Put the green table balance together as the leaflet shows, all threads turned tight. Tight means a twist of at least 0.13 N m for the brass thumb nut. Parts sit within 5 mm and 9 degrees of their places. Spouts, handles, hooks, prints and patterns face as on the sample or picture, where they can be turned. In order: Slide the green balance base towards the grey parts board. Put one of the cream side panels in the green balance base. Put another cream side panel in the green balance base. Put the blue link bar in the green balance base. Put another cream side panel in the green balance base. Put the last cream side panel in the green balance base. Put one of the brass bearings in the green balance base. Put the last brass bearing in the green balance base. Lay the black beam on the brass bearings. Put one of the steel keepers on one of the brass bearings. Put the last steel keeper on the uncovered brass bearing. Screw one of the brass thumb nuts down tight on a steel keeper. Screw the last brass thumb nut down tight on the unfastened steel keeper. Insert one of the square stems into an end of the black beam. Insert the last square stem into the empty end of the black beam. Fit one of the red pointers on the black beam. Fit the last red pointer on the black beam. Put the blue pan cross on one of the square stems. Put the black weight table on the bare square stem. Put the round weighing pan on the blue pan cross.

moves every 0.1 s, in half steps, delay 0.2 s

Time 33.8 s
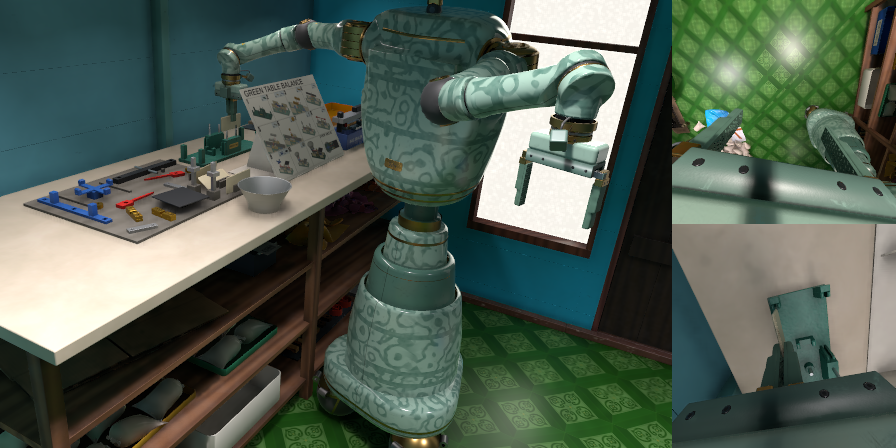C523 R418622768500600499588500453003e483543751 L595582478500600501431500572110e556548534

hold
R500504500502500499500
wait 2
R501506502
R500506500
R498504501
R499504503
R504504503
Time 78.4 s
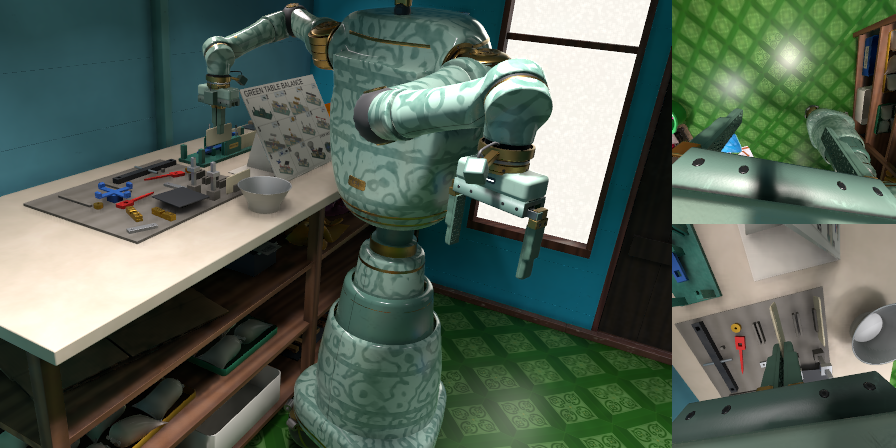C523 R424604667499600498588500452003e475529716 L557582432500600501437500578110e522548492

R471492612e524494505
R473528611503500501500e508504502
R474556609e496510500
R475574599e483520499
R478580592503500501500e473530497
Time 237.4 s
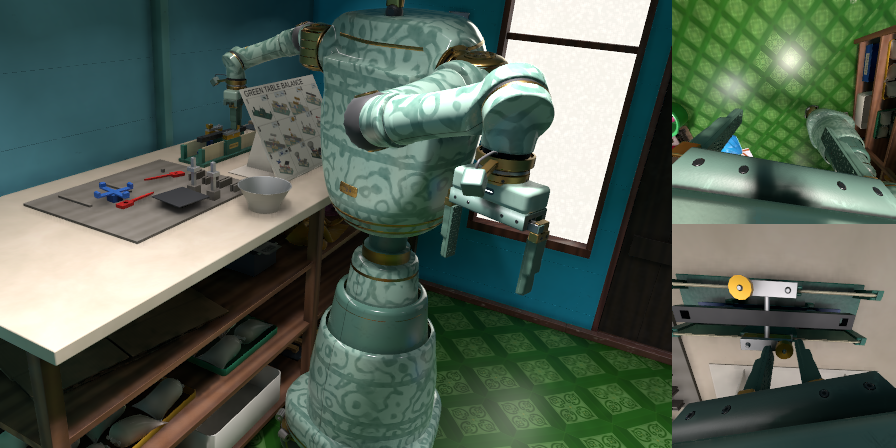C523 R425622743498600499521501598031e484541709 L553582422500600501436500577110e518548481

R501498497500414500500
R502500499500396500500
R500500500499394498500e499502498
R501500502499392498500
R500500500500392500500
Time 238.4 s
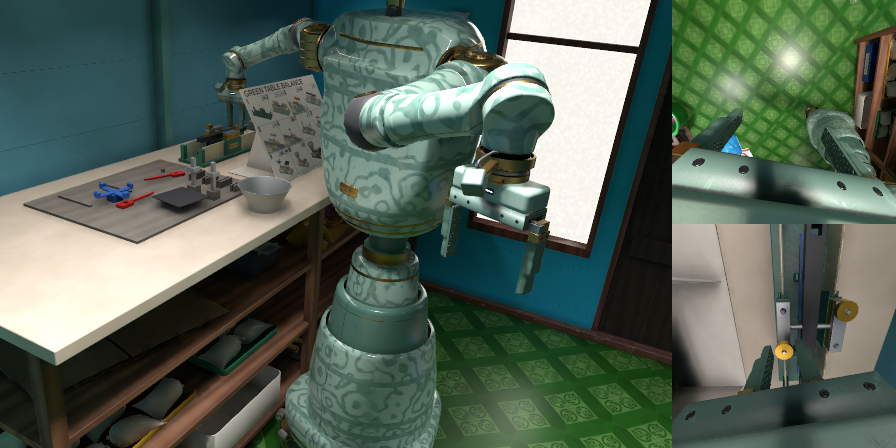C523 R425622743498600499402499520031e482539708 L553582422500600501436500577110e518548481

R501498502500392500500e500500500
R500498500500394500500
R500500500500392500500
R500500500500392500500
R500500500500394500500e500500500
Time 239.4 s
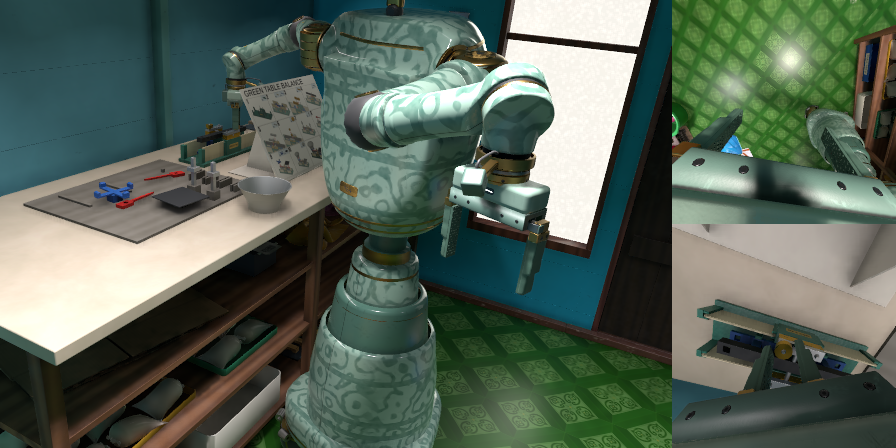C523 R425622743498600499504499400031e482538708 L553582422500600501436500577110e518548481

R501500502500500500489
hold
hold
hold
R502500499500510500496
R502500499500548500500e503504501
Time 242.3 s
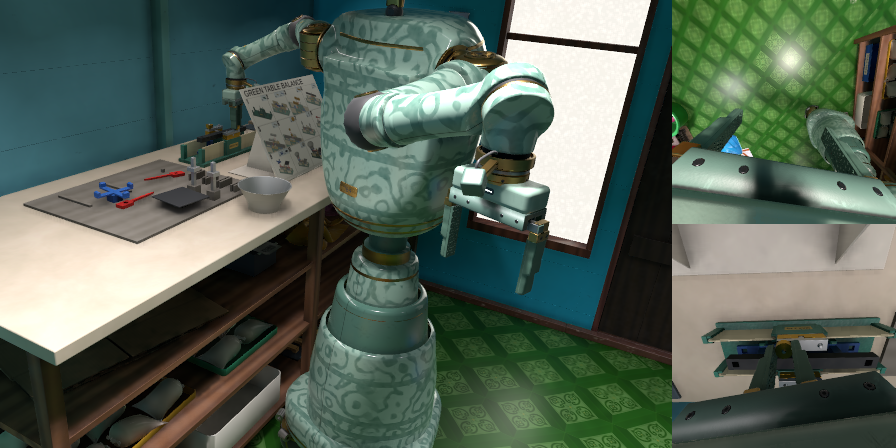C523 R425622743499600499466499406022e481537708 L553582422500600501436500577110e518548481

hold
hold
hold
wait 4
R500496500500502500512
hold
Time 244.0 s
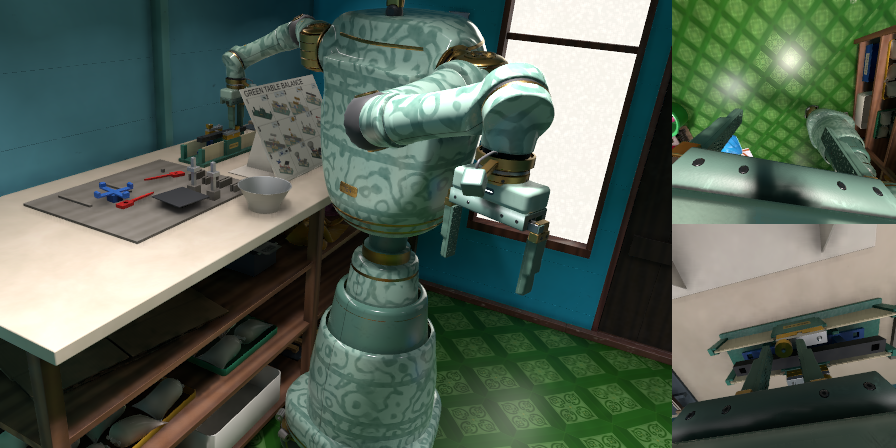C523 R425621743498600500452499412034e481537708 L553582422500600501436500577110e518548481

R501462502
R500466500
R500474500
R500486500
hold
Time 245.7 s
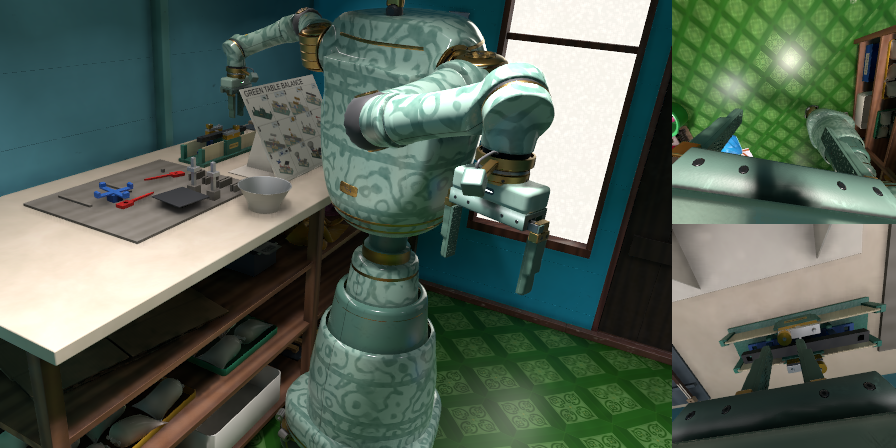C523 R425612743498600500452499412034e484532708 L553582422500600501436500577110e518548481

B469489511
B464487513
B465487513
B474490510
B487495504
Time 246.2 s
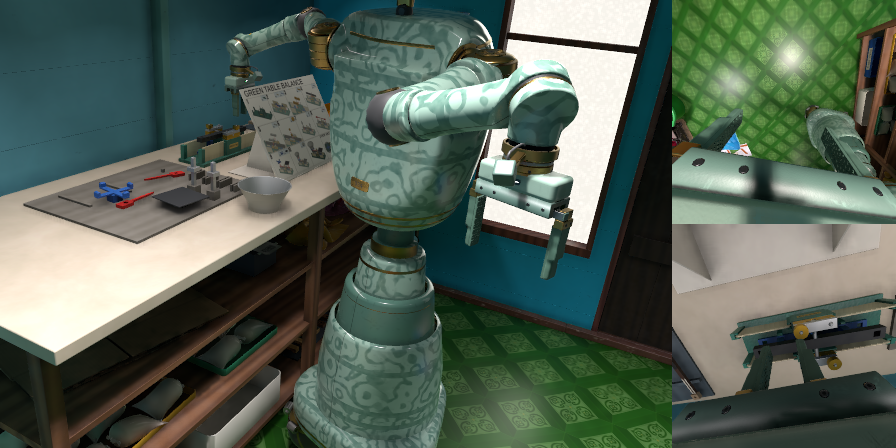C523 R427612750498600500454499411034e486532717 L564582432500600501434500575110e527548490

hold
hold
hold
hold
hold
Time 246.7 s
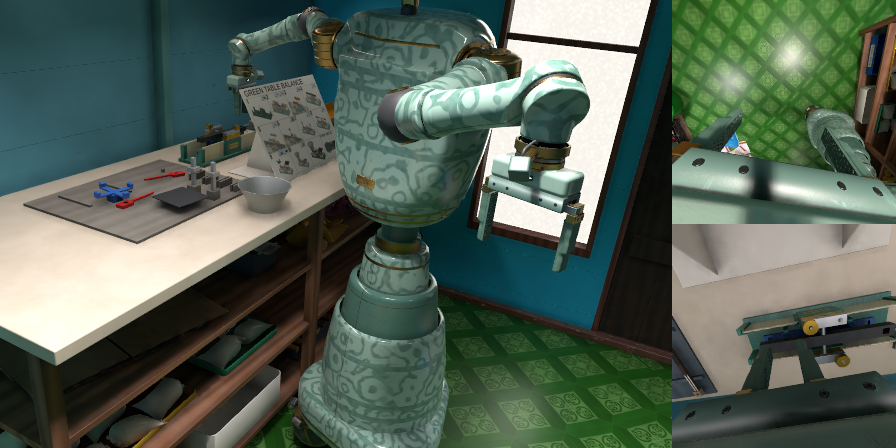C523 R428612754498600500456499410034e488532722 L570582439500600501433500574110e532548497

hold
hold
R494498489500500500493
R485500476
R469500453500502500500
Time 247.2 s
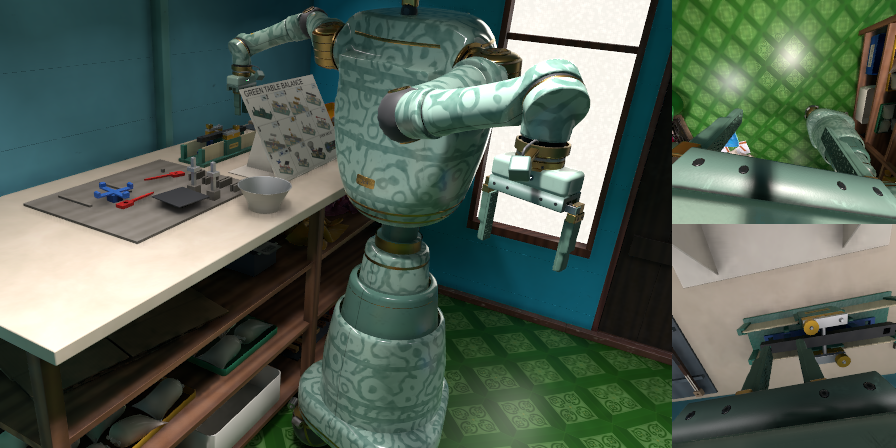C523 R428612754498600500456499410031e488532722 L570582439500600501433500574110e532548497

R454498434
R442498415500504500500
R439498403e464502492
R445492398500504500500
R456482397
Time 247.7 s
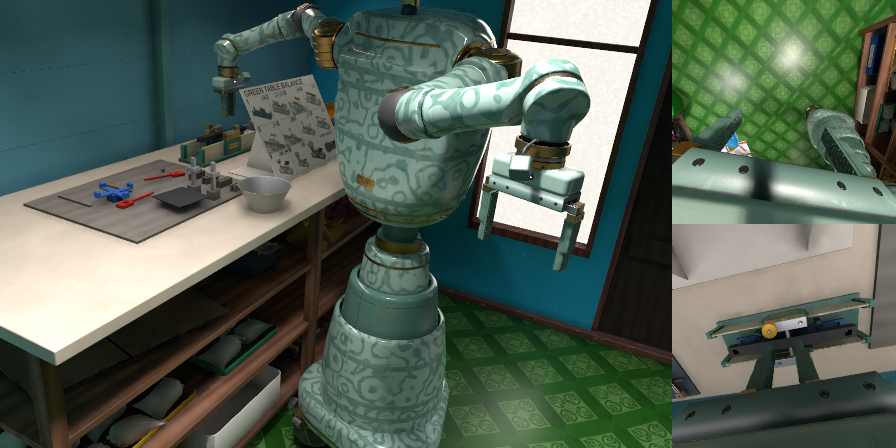C523 R417612738499600500454499411027e483530721 L570582439500600501433500574110e532548497

R476470397500504500500
R493460395
R509452396500504500500e509482500
R517448394e512486501
R520450395498504501500e504490500
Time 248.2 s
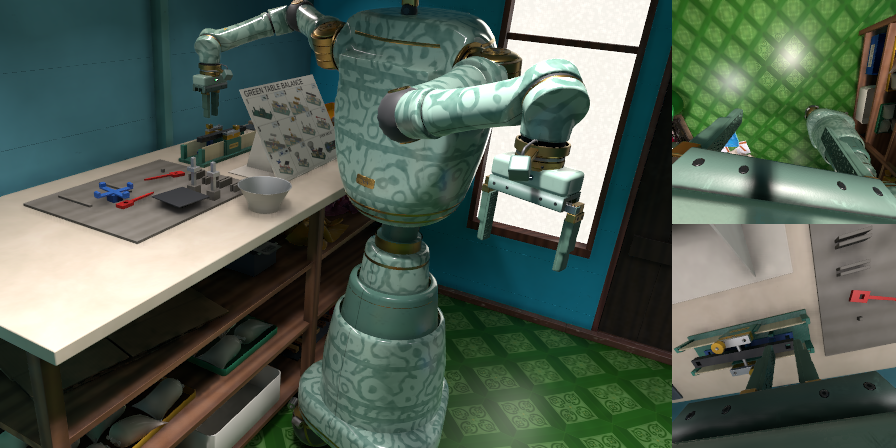C523 R410605711499600501452500413027e478527719 L570582439500600501433500574110e532548497

R522458390497504499500e494492497
R522472387497504499500e481500494
R523490384e468510490
R522508385499504498500e454518485
R522524385e442524479
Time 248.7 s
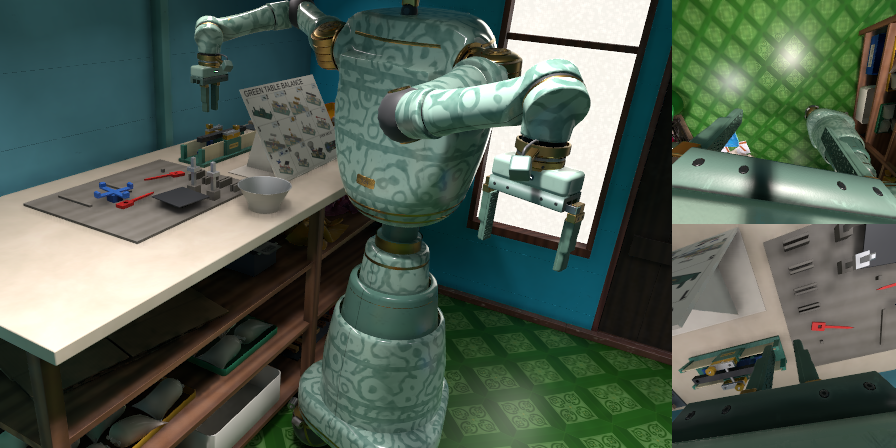C523 R416595682499600500449500414027e478524718 L570582439500600501433500574110e532548497

R522534385e434528473
R522540387498504501500e431532466
R522542387e427536459
R524542390499504498500
R522538399
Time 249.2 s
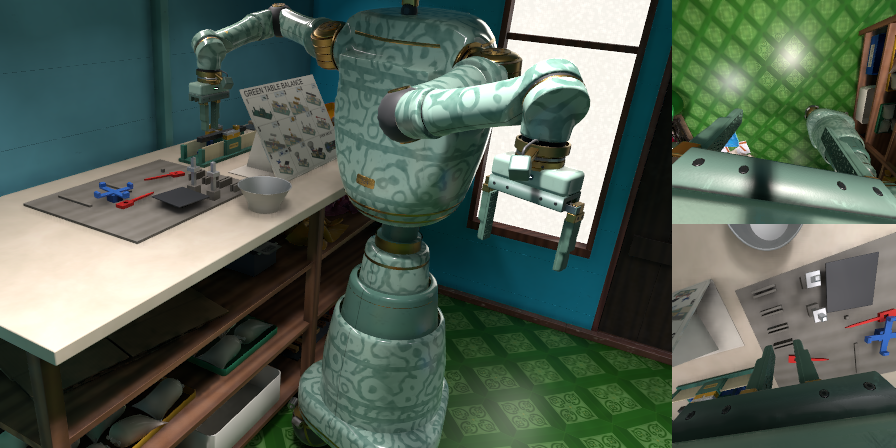C523 R421602653499600501446500416027e462531712 L570582439500600501433500574110e532548497

R518532414498502501500
R513522439498502501500
R509514461
R504506482
hold
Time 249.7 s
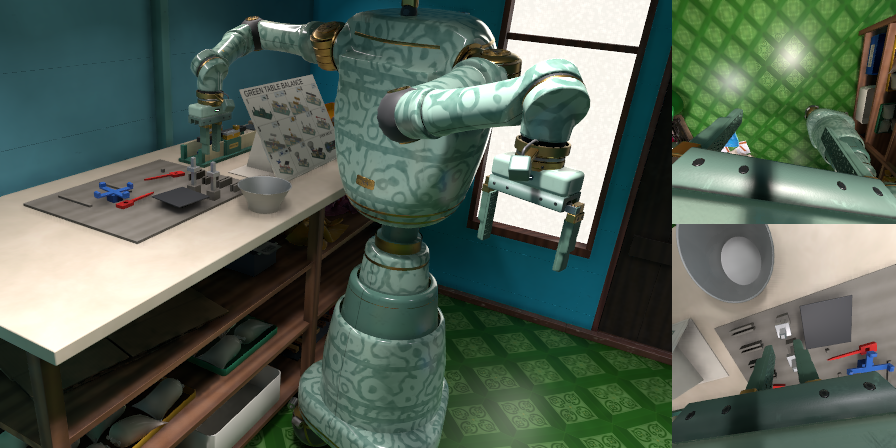C523 R426610631500600500444500417027e446540699 L570582439500600501433500574110e532548497

hold
hold
hold
R502506504
R504512507498498501500
R506522511497498499500
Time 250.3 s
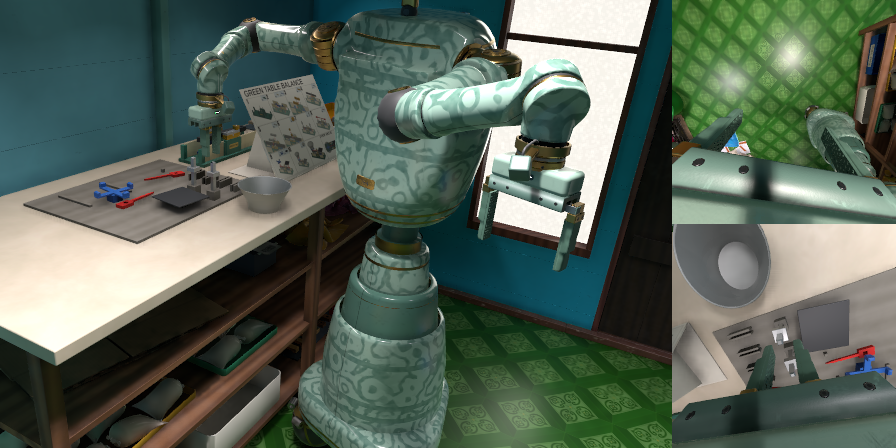C523 R426611629500600500444500417027e444541698 L570582439500600501433500574110e532548497

R506530512497498499500
R504536507
R502534504
R503526501
R503516501
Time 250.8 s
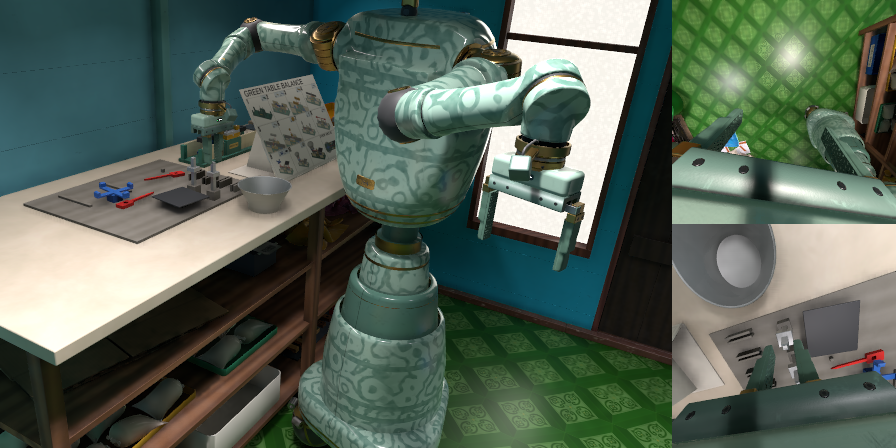C523 R427617632500600498445499416027e445541699 L570582439500600501433500574110e532548497

R500508500
hold
hold
R500498500500500500473
hold
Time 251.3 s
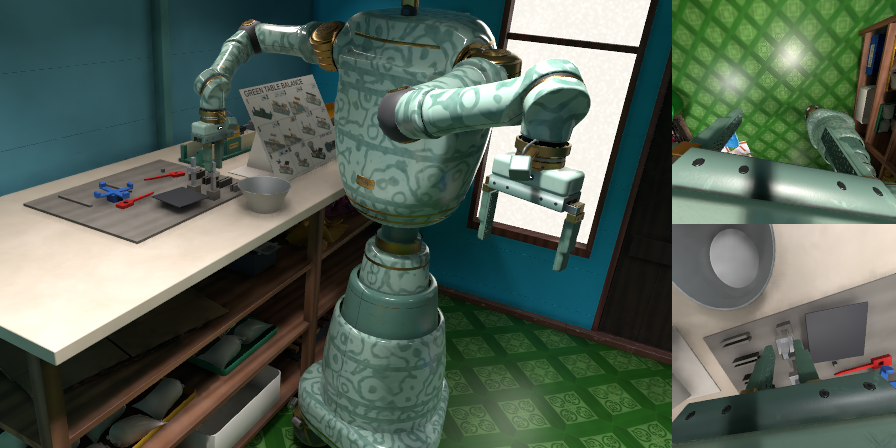C523 R427622631500600498445499416027e445542698 L570582439500600501433500574110e532548497

hold
hold
hold
hold
R501492502
R501482502
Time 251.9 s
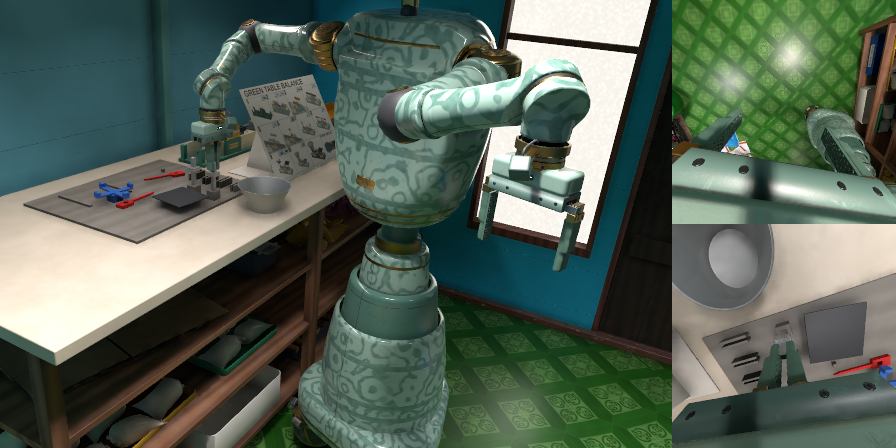C523 R427622631500600498445498416009e445542698 L570582439500600501433500574110e532548497

R501468502
R502454504
R499440512500506500500
R493434526500512500500
R485430544500522500500
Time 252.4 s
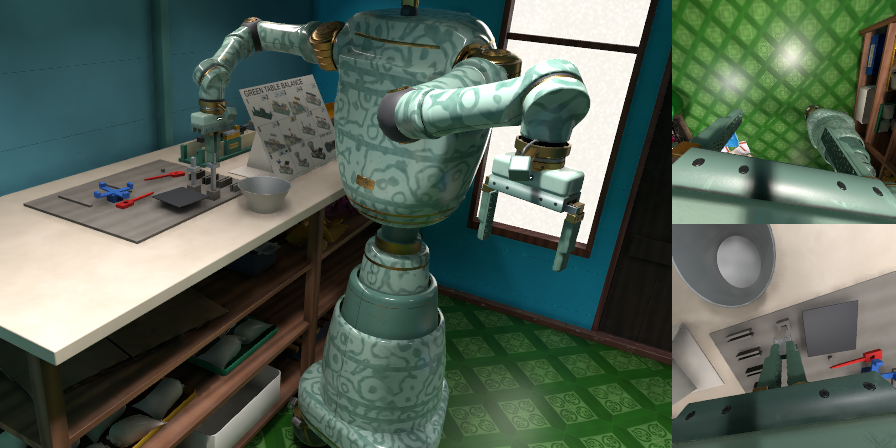C523 R427614632501600498445499416009e446541699 L570582439500600501433500574110e532548497

R480434562502530499500
R475446583502540499500e556476543
R472462598502548499500
R470482608500552500500
R467496614503554501500
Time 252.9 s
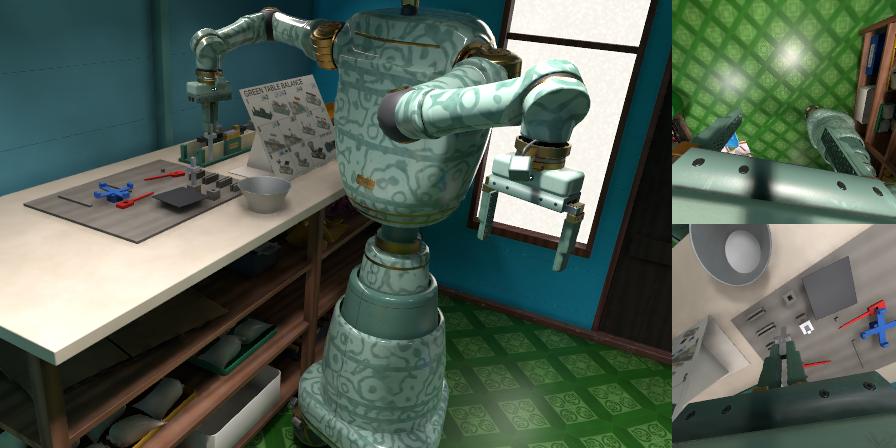C523 R422598647500600498425499434009e456534709 L570582439500600501433500574110e532548497

R466500617503556501500
R466500617503556501500
R466500617503556501500e535500516
R466500617503556501500
R465502615503556501500
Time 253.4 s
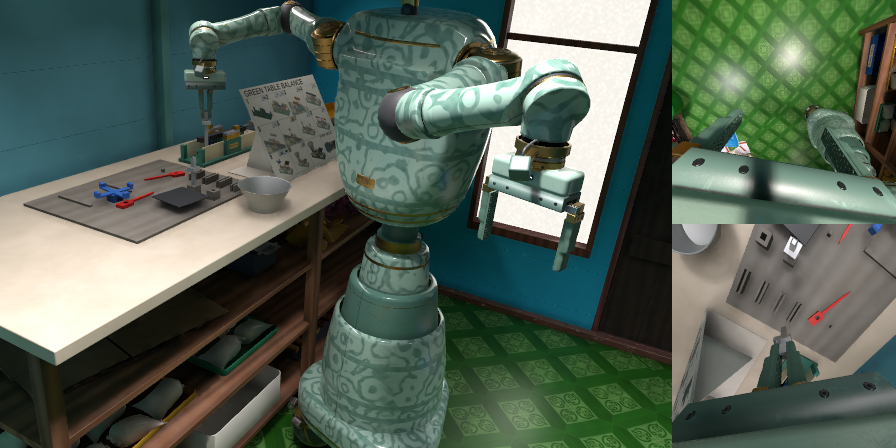C523 R414597674500600499404500473009e471529717 L570582439500600501433500574110e532548497

R467502614503556501500
R468502611503554501500
R469504606503552501500
R475508587503542501500e482516496
R481512564503532501500e487516496
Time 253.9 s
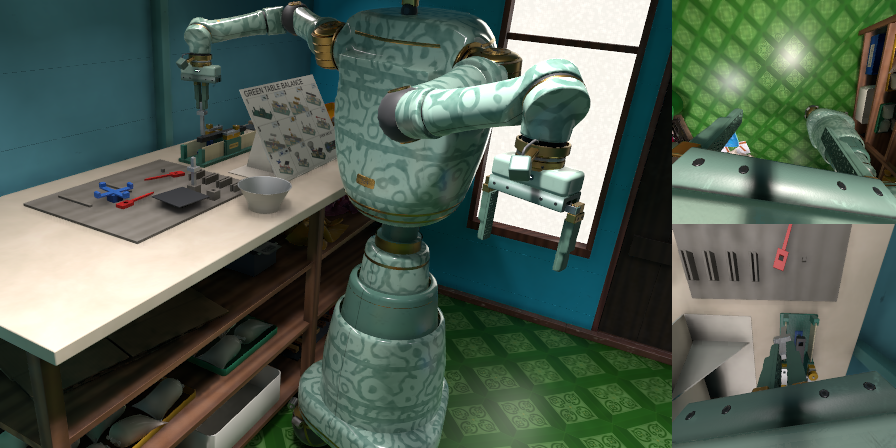C523 R404598707500600499404500528009e475529718 L570582439500600501433500574110e532547497

R488512538503520501500
R493510517502508499500
hold
R500502500500500500500
hold
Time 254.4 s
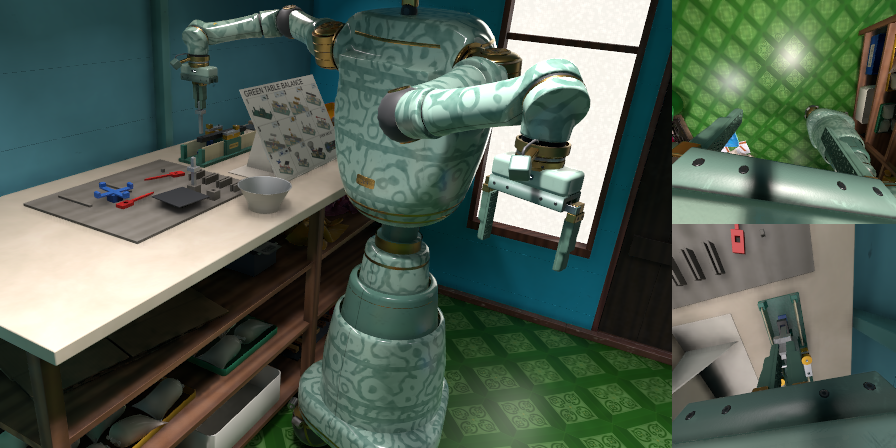C523 R401601719501600500412501547009e471532717 L570582439500600501433500574110e532548497

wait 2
R502500499
R504504500498500501500
R507508501
R507508501497500504500
R504508500
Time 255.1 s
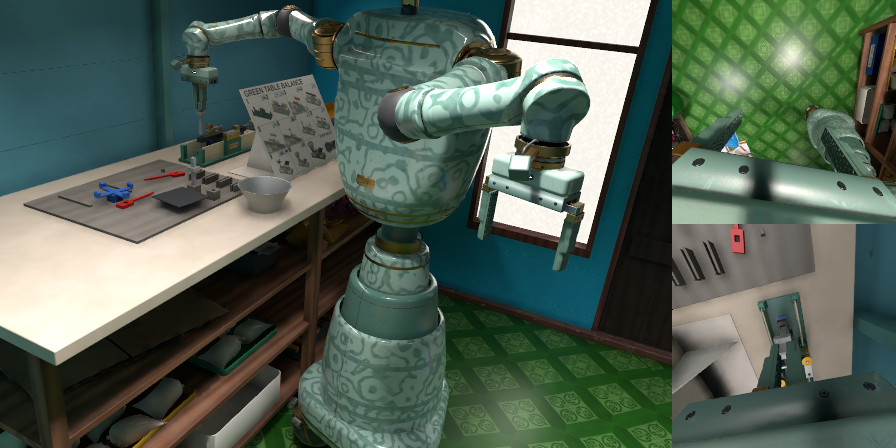C523 R401602719500600500412500547009e471532717 L570582439500600501433500574110e532548497

R502510499498500501500
R500510500
R501510502
R503510501
R502510499
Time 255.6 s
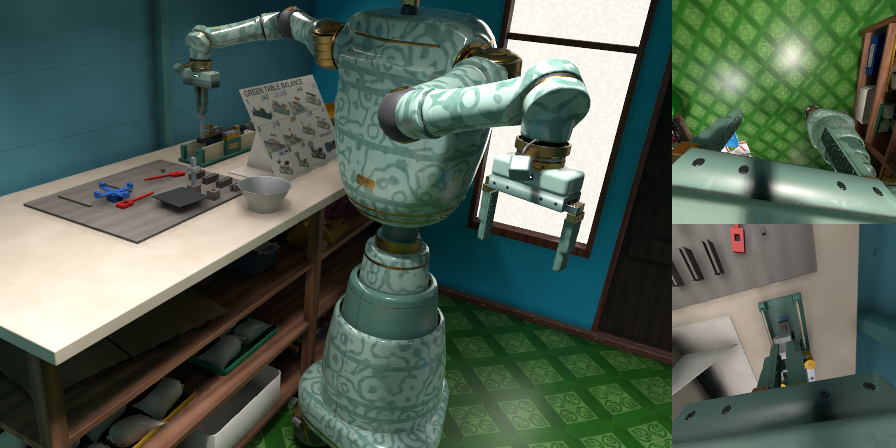C523 R402605719499600498412500548009e472533717 L570582439500600501433500574110e532548497

R502510499
R500510500
R500510500
R501510502
R501510502
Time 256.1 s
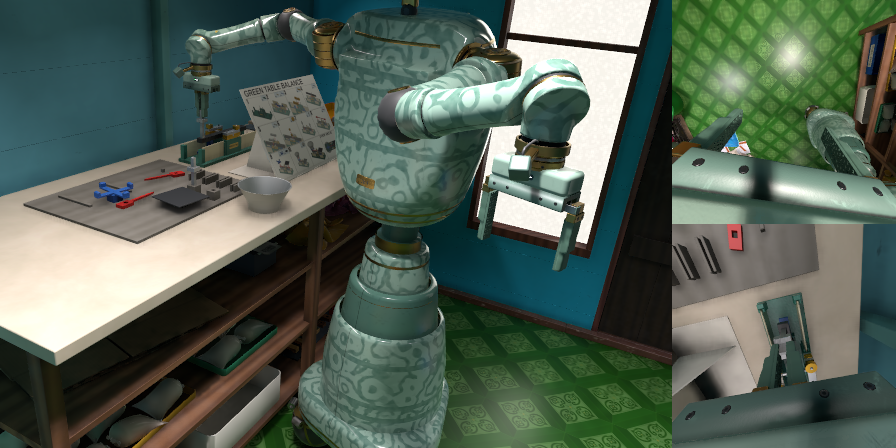C523 R402608719499600498412500547009e472534717 L570582439500600501433500574110e532548497

R500510500
R500510500
R502510499
R502510499
R500510500
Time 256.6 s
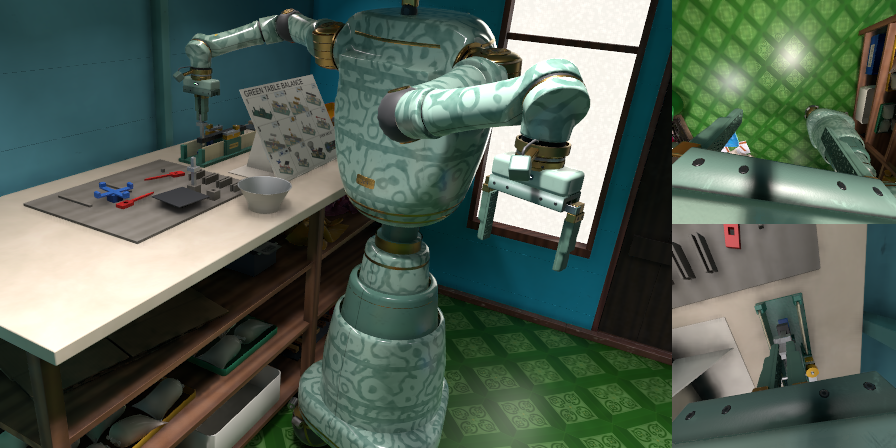C523 R402611719499600498412500548009e471534717 L570582439500600501433500574110e532548497

R501510502
R501510502
R500510500
R502510499
R502510499
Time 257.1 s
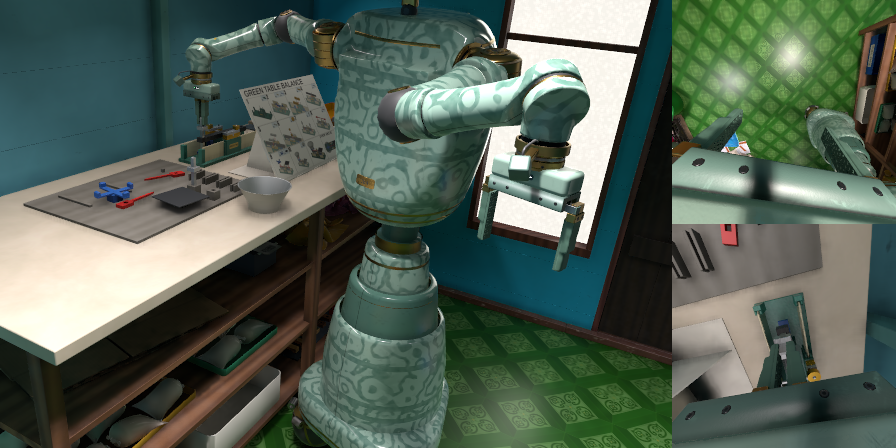C523 R402614719499600498412500548009e470535717 L570582439500600501433500574110e532548497

R502508499
R500508500
R501510502
R501510502
R500510500
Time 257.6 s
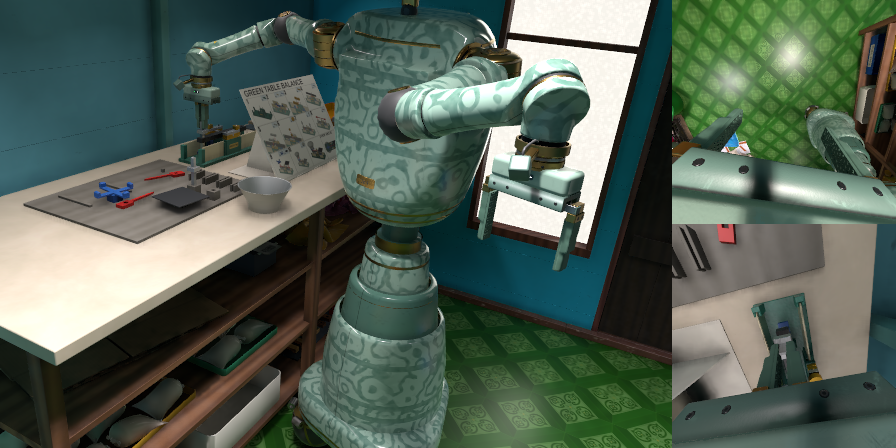C523 R402617719499600498412500548009e469536716 L570582439500600501433500574110e532548497

R500510500
R500510500
R503508501500500500510
R503504501
hold
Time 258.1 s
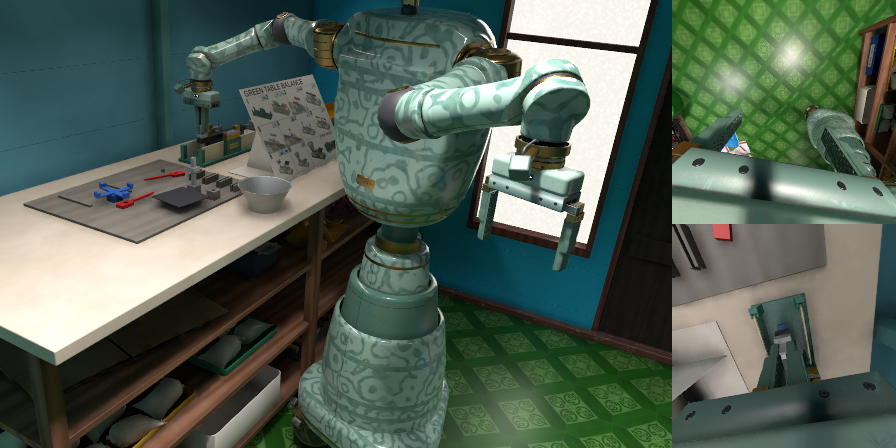C523 R402621719499600498412500548009e468537716 L570582439500600501433500574110e532548497

hold
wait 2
R500492500e508504503
R500482500
R502470499
R503462496
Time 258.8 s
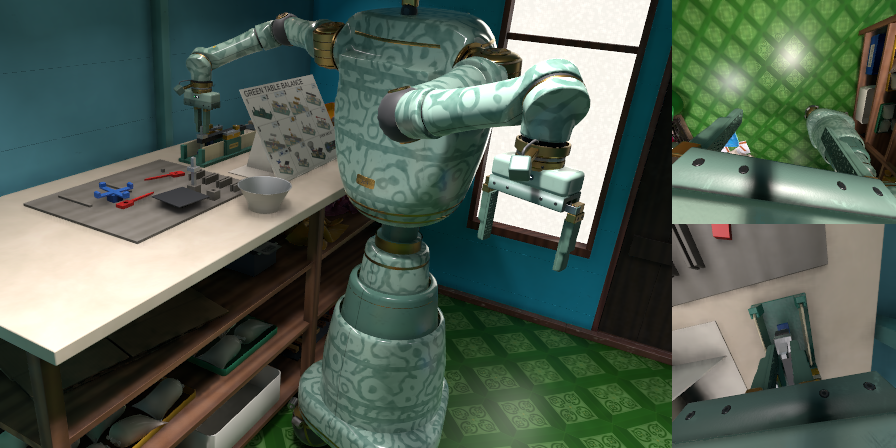C523 R402621719499600498412500548019e469537716 L570582439500600501433500574110e532548497

R503462480
R505466461
R508478433
R511488409
R514496389502498499500e495504498
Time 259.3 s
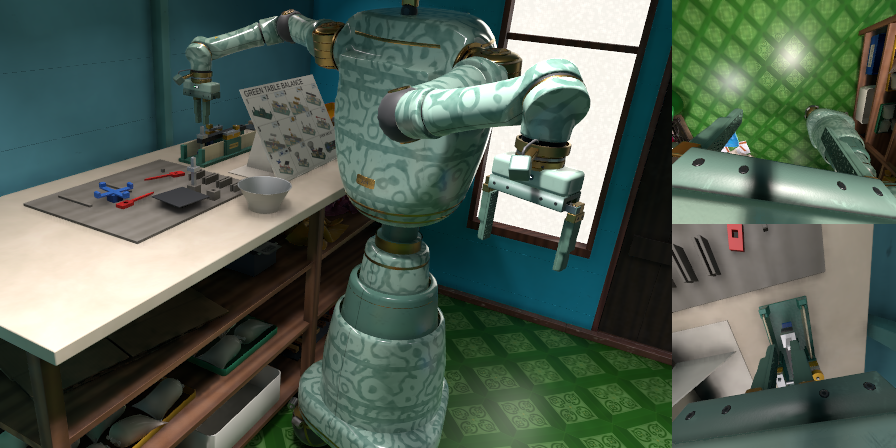C523 R402613716499600498412500548019e471534717 L570582439500600501433500574110e532548497

R517502381502498499508
R515502377
R516502375
R516502375
R517502376500500500500
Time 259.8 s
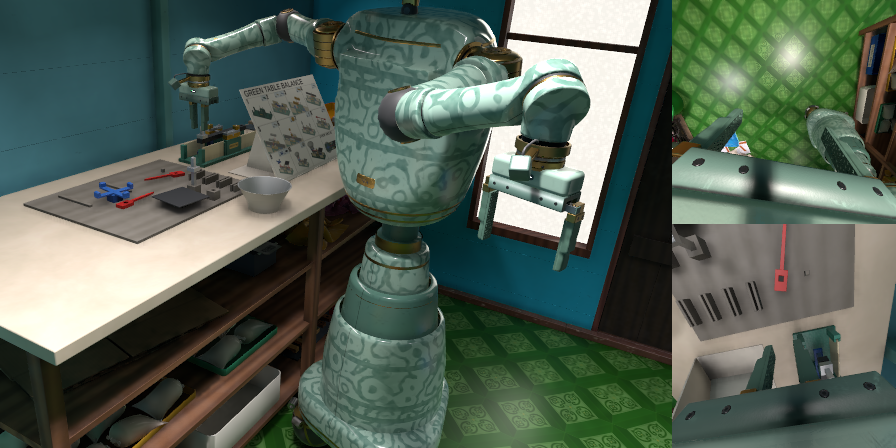C523 R406611690499600500412500547027e469534716 L570582439500600501433500574110e532548497

R517502376
R517502376
R515502391
R514502405500498500500
R510500432
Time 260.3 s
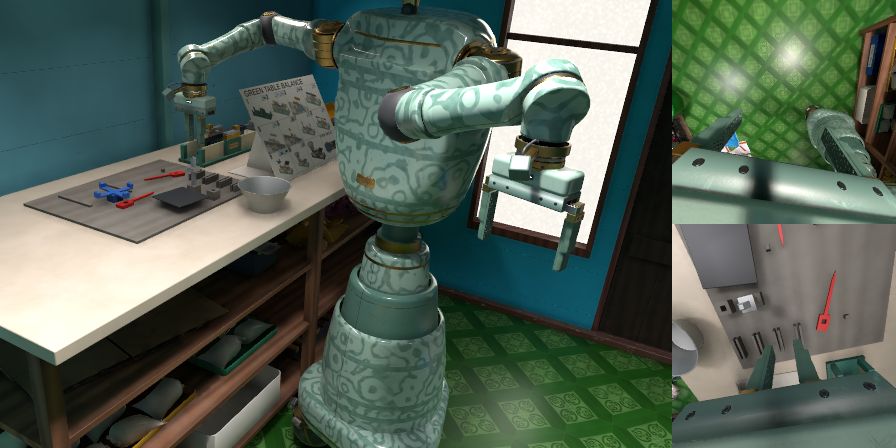C523 R411611654500600500412500547027e455537708 L570582439500600501433500574110e532548497

R507500458
R503500480
hold
hold
R501498502
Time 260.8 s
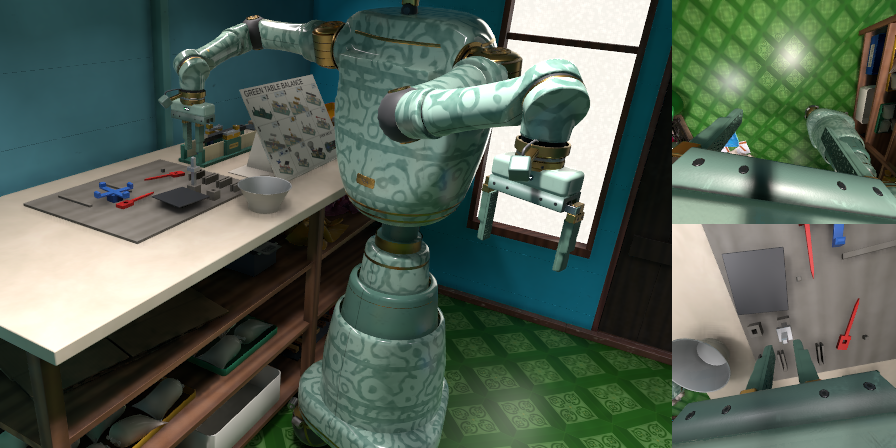C523 R413612638500600501411500546027e446540700 L570582439500600501433500574110e532548497

hold
hold
R499504503
R498512505497500499500
R499522507496502497500
R498528505
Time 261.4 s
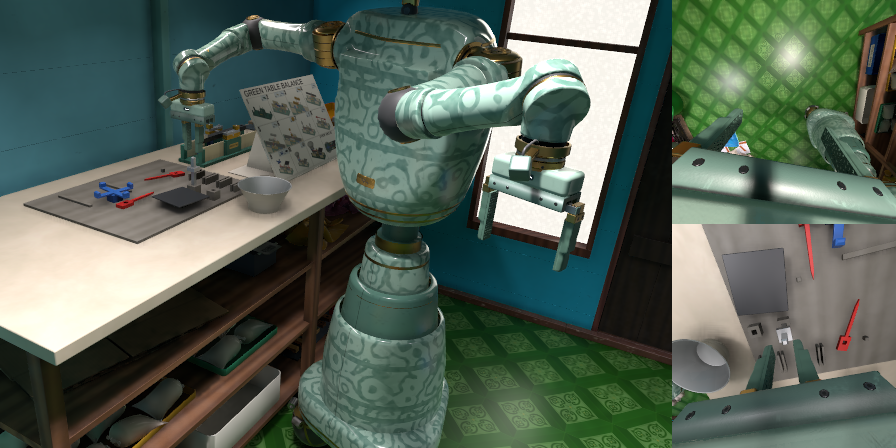C523 R413612639500600500411500546027e446540700 L570582439500600501433500574110e532548497

R499532503497500499500
R501532502
R501524502
R501516502
R500506500
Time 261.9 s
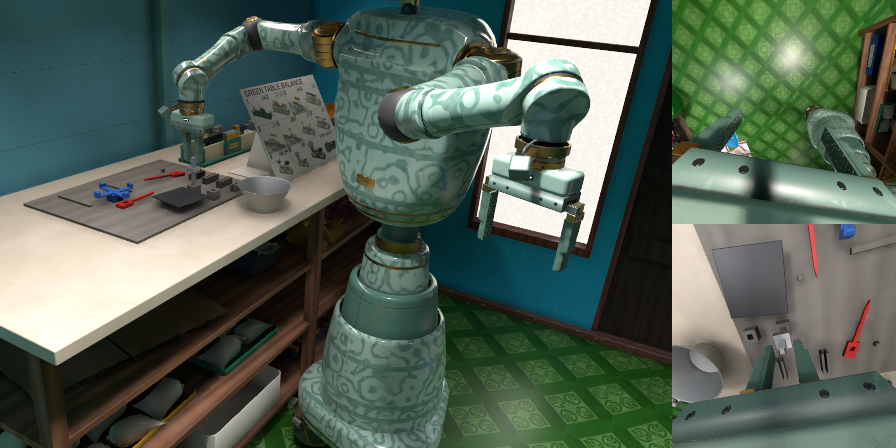C523 R412619639501600498412502547027e446540700 L570582439500600501433500574110e532548497

hold
hold
R500498500501500502473
hold
R500500500500500500500
hold
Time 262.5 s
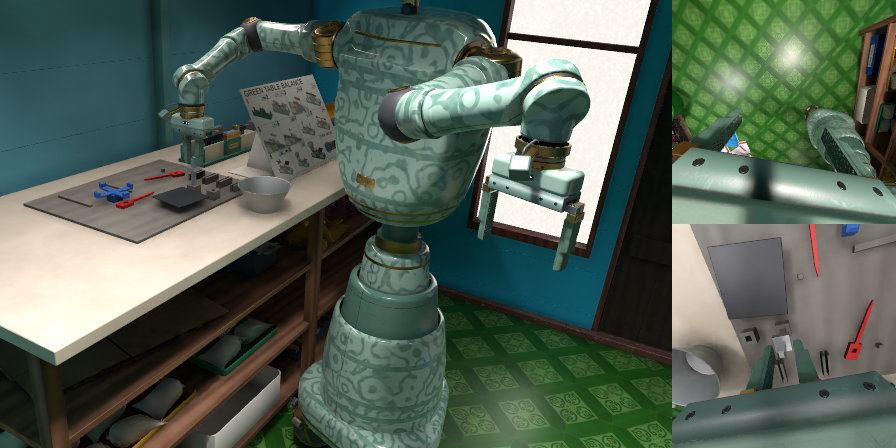C523 R412621639501600498412502547027e446541699 L570582439500600501433500574110e532548497

hold
hold
R502492499
R502482499
R500468500
R500458504
